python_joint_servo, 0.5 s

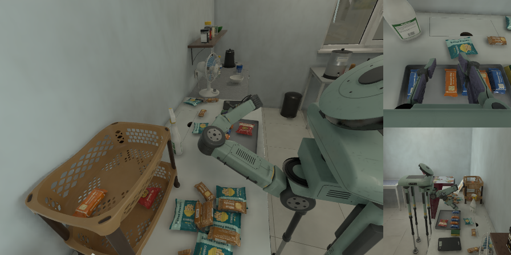R joints 5 112 78 115 113 107 -110, 569 -419 1042, 75 -15 -64, -12 -99 9, 49. Torso joints 619. Base. Camera 456 484 1627, 25 -79 -56, -96 -25 -7
arm.servo_j([0.085, 1.954, 1.358, 2.014, 1.977, 1.868, -1.922])
arm.gripper.move(0.049)
torso.move(0.619)
base.move(0.000, 0.000, 0.000)

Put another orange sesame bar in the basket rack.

arm.servo_j([0.207, 1.924, 1.462, 2.023, 1.962, 1.897, -2.044])
